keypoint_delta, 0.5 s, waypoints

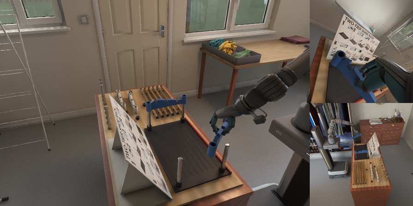R 221 442 534, 0 100 0, -89 0 46, 7, tips 14 31 103, 18 51 103, 3 50 101. Base. Camera 704, -1 51 86, 100 2 0

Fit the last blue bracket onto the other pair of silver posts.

R445518490484501494515501505t500510496i500495498m500496498 B500500500
